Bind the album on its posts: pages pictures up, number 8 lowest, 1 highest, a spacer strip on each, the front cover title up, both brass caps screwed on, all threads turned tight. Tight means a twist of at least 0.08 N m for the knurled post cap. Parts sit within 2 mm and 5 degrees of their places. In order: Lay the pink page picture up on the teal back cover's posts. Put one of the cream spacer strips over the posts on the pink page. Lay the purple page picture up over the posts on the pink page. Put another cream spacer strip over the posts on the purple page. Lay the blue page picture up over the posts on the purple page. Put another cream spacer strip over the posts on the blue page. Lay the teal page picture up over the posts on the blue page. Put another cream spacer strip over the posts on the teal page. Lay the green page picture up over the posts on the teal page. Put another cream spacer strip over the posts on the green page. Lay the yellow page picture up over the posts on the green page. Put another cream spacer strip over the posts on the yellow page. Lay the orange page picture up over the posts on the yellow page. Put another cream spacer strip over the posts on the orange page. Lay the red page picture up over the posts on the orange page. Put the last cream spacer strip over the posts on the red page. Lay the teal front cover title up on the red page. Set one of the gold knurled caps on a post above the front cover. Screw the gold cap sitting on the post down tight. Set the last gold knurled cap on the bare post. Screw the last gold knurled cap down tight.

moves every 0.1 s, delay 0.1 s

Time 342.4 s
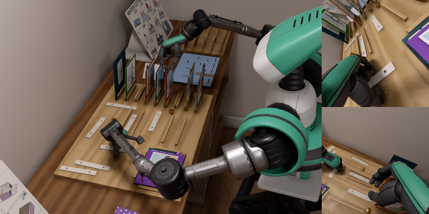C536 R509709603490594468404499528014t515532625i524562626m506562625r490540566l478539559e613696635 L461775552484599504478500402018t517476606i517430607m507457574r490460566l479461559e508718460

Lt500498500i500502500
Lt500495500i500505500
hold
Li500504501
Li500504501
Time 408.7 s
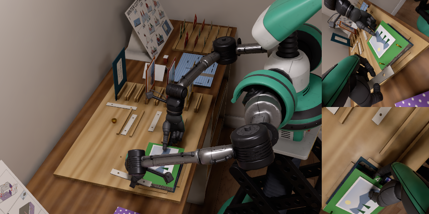C536 R505763542479563426517577561014t514532624i524561625m506561625r490542560l478540555e567705626 L480751490471595509474501403009t517471607i518438608m506455566r490458559l478459553e559673445

R505498518508500498500r500498504e500496505 L505502504500501499500
R507494526504500499500e504494519 L511504509500501498500
R508485531r500500502l500500501 L521508516499500496500
R508474531r500500502 L529510521498500495500
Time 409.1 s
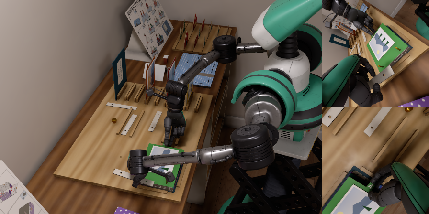C536 R507762551481571433519570569014t515532624i524562625m506561625r490540564l479539559e567704627 L483752493473596509473501404009t517471607i518438608m506455566r490458559l478459553e559673445

R509467528 L533513524498501494500
R507463525 L532513524498501494500
R505470519 L525510519498500495500
R503480513 L516506512499500496500
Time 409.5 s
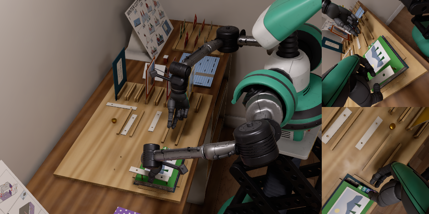C536 R511748562480571433519570568014t515532624i524562625m506561625r490540566l479539559e571699639 L497758502481598506473500404009t517471607i518438608m506455566r490458559l478459553e561670445

R502491506 L507502506
Lt500498498i501503499
hold
hold
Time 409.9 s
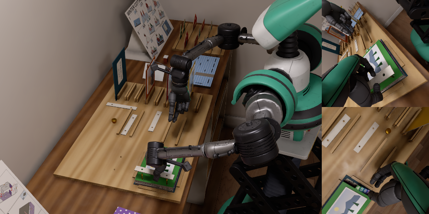C536 R511745565481571432520570568014t515532624i524562625m506561625r490540566l479539559e572697642 L499759504483598505473500404009t517471607i518438608m506455566r490458559l478459553e560669445

R500499500 L500500500
L501501500500499500500
L501503500500498499500
L501504501500497499500
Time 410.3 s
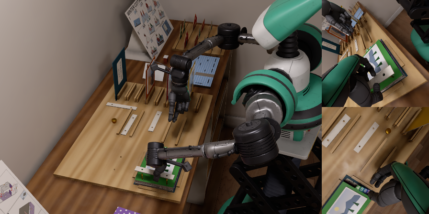C536 R511744565481571432520570568014t515532624i524562625m506561625r490540566l479539559e572697642 L500759504483598505474501404009t517470607i518438608m506455566r490458559l478459553e560669445

L500504501500497499500
L500504501499498500500
L500506500499498500500
L500507500500499500500
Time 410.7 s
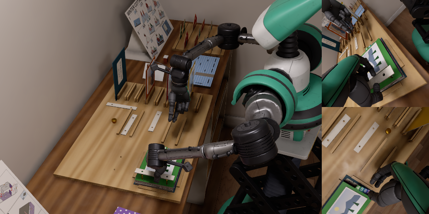C536 R511744565481571432520570568014t515532624i524562625m506561625r490540566l479539559e572697642 L500761505484599504477500403009t517470607i518438608m506455566r490458559l478459553e560669445

L500507500
L500507500
L501506500
L501504500
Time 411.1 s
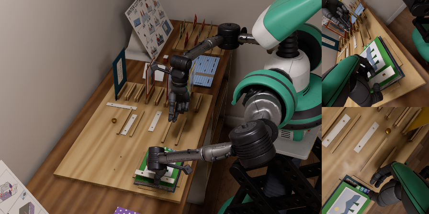C536 R511744565481571432520570568014t515532624i524562625m506561625r490540566l479539559e572697642 L500764504484599504478501403009t517470607i518438608m506455566r490458559l478459553e559671445

hold
Li500505498r500500499
R500500500 Lm500500499
hold
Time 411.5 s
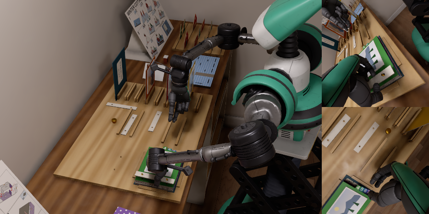C536 R511744565481571432520570568014t515532624i524562625m506561625r490540566l479539559e572697642 L500765504484599504478500403009t517470607i518438608m506455566r490458558l478459553e558671445

L500500501t500498498r500499499
L500502500500500499500
L499505500
L499507500499500498500
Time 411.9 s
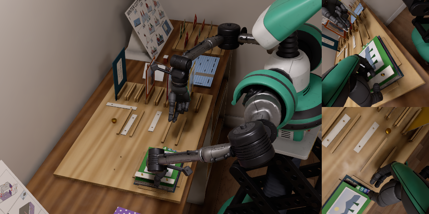C536 R511744565481571432520570568014t515532624i524562625m506561625r490540566l479539559e572697642 L500766504485599504478501403009t517471607i518438608m506455565r490457558l478459553e558671445

L500508500499500498500t500498499i501503499
L500506500499500498500t500499500i500501500
L500503500t500501500i500499500
Lt500502500
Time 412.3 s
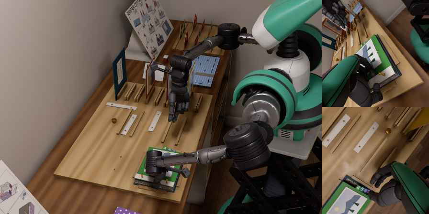C536 R511744565481571432520570568014t515532624i524562625m506561625r490540566l479539559e572697642 L499769504488599503477500403009t517470607i518438608m506455565r490457558l478459553e556673446

Lt500503500i500498500
Lt500506500i499493499m500501504r500500502l500501502
L500498500t500504500m500500506l501502503
L500494500m500501507r500503504l501502503
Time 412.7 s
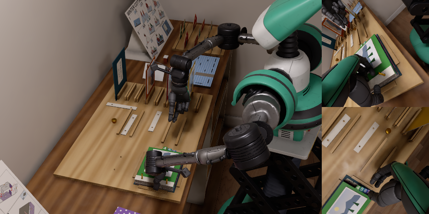C536 R511744565481571432520570568014t515532624i524562625m506561625r490540566l479539559e572697642 L499769504488599503478500403016t517475607i517433608m506456567r490458559l478460554e555673446

L500488500m500500505r500501503l501501503
L501482501r500499503l500500502
L500479501r500499503l500500502
L500482500m500500501r500500502
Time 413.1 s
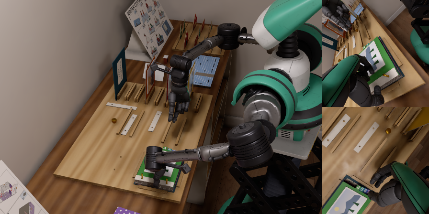C536 R511744565481571432520570568014t515532624i524562625m506561625r490540566l479539559e572697642 L500763504488599503477500403018t517476607i517430607m506456573r490458563l479461557e557671445

L500488499l500500502
L500494500r500501501
hold
Lr500501501
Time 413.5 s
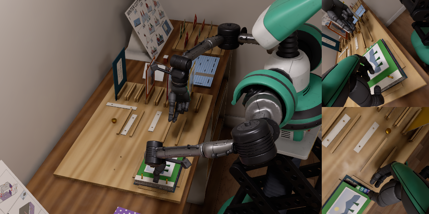C536 R511744565481571432520570568014t515532624i524562625m506561625r490540566l479539559e572697642 L499759504488599503477500403018t517476607i517430607m506456574r490459565l478462559e559669445

hold
hold
Le503508497
Le507514494
Le507518494
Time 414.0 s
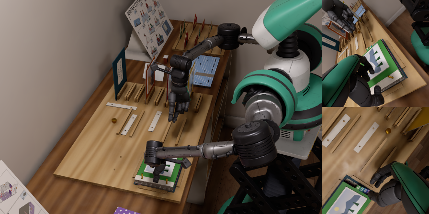C536 R511744565481571432520570568014t515532624i524562625m506561625r490540566l479539559e572697642 L499759504488599503478500403018t517476607i517430607m506456574r490460566l478461560e560670445

Re500496500 Le507517495
Le506517495
Le507517495
Le506518496
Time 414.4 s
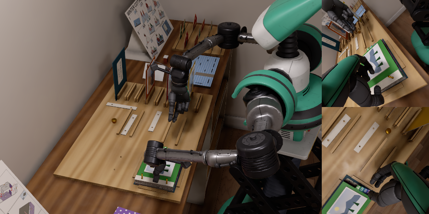C536 R511744565481571432519570568014t515532624i524562625m506561625r490540566l479539559e572696642 L499759504488599503478500403018t517476607i517430607m506456574r490460566l478461560e563678442

Le505517497
Le505518497
Le504517498
Le503515499
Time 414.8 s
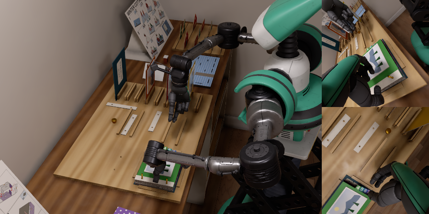C536 R511744565481571432520570568014t515532624i524562625m506561625r490540566l479539559e572696642 L499759504488599503477500403018t517476607i517430607m506456574r490460566l478461560e565685441

hold
hold
hold
R501496504502498501500 L499499503500497500500
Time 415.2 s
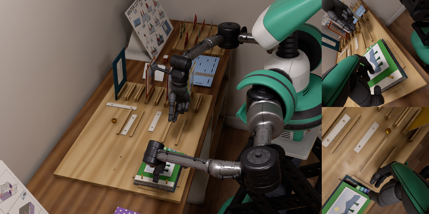C536 R511744565481571432520570568014t515532624i524562625m506561625r490540566l479539559e572696642 L499759504488599503477500403018t517476607i517430607m506456574r490460566l478461560e566689441

R503492508503495502500 L498498507500494500500
R505485515505491503500 L497497513499489500500
R506481520507487503500 L495497517497485500500
R507480524508485504500 L494497520497482500500
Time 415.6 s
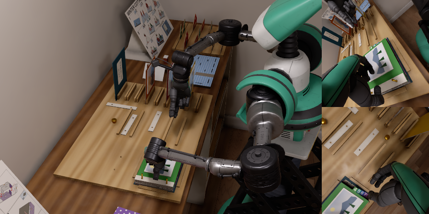C536 R513740569485574435511567574014t515532624i524562625m506561625r490540566l479539559e573693644 L498758508488599500489499401018t517476607i517430607m506456574r490460566l478461560e566688441

R508483525508484505500 L494497522498481501500
R508486526509483505500 L494496522498481501500
R508489526509483504500 L494496522497480500500
R508490525509483504500 L494496522497480500500
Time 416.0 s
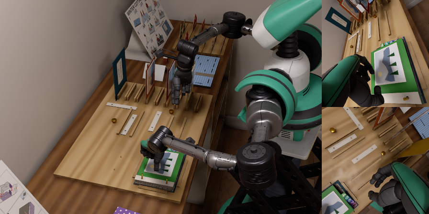C536 R516734580494581442489557581014t515532624i524562625m506561625r490540566l479539559e577688650 L496757516489599493516495401018t517476607i517430607m506456574r490460566l478461560e563686441

R508490526509484505500 L494496522498480500500
R508489526509484505500e515487516 L494497522498480500500
R508489525509484505500e516487516 L494498522498480500500
R508490525509483505500e517490516 L493498521498480499500
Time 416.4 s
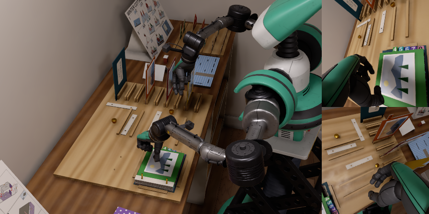C536 R520730591501588452466545582014t515532624i524562625m506561625r490540566l479539559e582684657 L493756525492599486543491410018t517476607i517430607m506456574r490460566l478461560e556686444

R509490525509484504500e519492517 L493500521499480498500
R509489526509484505500 L493501522500480498500
R509490526508484505500 L493502522500480498500
R509490526508484505500 L494503521500480497500
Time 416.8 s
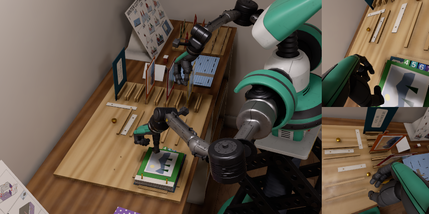C536 R524726602504593465444532577014t515532624i524562625m506561625r490540566l479539559e590680664 L490756534499599484566488426018t517476607i517430607m506456574r490460566l478461560e545689448

R510489525509484505500 L494503522500480497500
R510489525509484505500 L494502521500480497500
R510490526509484505500 L494502522500480497500
R510490526509483505500 L494503521500480497500
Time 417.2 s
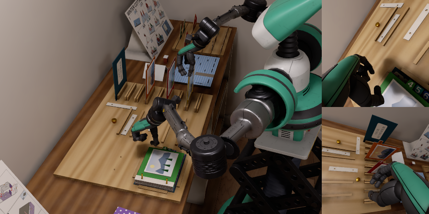C536 R528722613504597477426518564014t515532624i524562625m506561625r490540566l479539559e600678671 L488757543508598485583485447018t517476607i517430607m506456574r490460566l478461560e534692456

R510490526509483505500e531496513 L494503522500481497500
R510492525509484504500 L493503521500481497500e477505526
R510495525509484504500 L493502521500480497500e478503527
R510499524508485504500 L494502521500480498500
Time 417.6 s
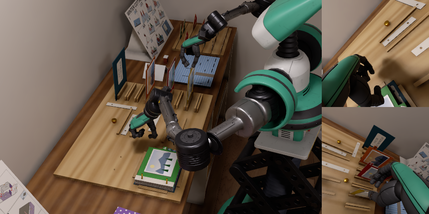C536 R532718624502600491412506546014t515532624i524562625m506561625r490540566l479539559e613677676 L486759552517598488594480472018t517476607i517430607m506456574r490460566l478461560e524696466

R509501522507486505500 L494502521500480498500
R507503517506489504500 L493503520500481497500
R504503511504493502500 L493503520500481497500
R502502505502496501500 L493503520500481497500
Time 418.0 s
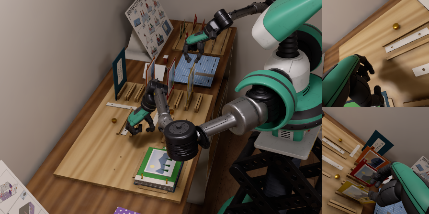C536 R535719633497600501405496530014t515532624i524562625m506561625r490540566l479539559e625680680 L483760560524597494597476500018t517476607i517430607m506456574r490460566l478461560e516698478

L493503520500480497500
R500500500500500500500 L493503520500480497500
L494503520500481497500
L494503519500481497500
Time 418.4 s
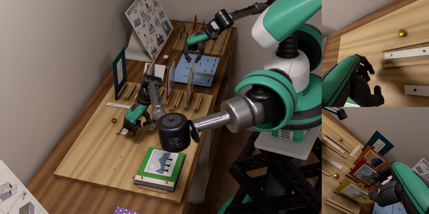C536 R535719634496600502404496528014t515532624i524562625m506561625r490540566l479539559e627681680 L481761569529596502592472527018t517476607i517430607m506456574r490460566l478461560e511700491

R500499500 L494503519500481497500e494502529
L494503520500481497500
L493502520500480497500
L493503520500480497500
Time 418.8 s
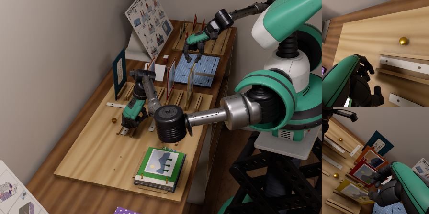C536 R535719634496600502404496528014t515532624i524562625m506561625r490540566l479539559e627681680 L478762578532594510580468551018t517476607i517430607m506456574r490460566l478461560e509702503

L494503520500481497500
L494503519500481497500
L494502519500481497500
L494503519500480498500
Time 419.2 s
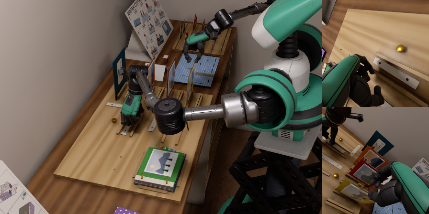C536 R535719634496600502404496528014t515532624i524562625m506561625r490540566l479539559e627681680 L475764586532593519561464571018t517476607i517430607m506456574r490460566l478461560e509704515

L494503520500481498500
L494502519501481497500
L494502517501483497500
L496502513500487498500
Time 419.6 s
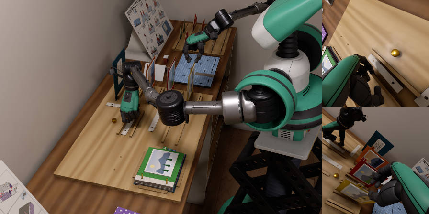C536 R535719634496600502404496528014t515532624i524562625m506561625r490540566l479539559e627681680 L473765595530591528537462585018t517476607i517430607m506456574r490460566l478461560e510705528

L498501509500492499500
L499500504500496500500
L500499501
hold
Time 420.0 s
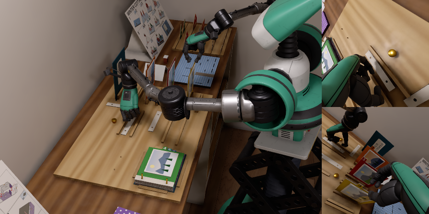C536 R535719634496600502404496528014t515532624i524562625m506561625r490540566l479539559e627681680 L472766598528591531527462588018t517476607i517430607m506456574r490460566l479461560e512705535

hold
L499502500
L498505500
L498509499500500501500
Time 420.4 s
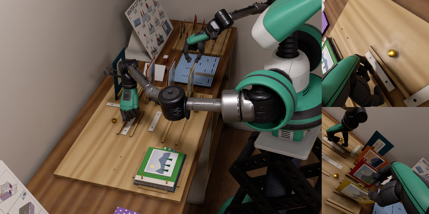C536 R535719634496600502404496528014t515532624i524562625m506561625r490540566l479539559e627681680 L472766598528591531528462588018t517476607i517430607m506456574r490460566l478461560e512705535

L498511499
L498512499e501501502
L498511499
L499508500
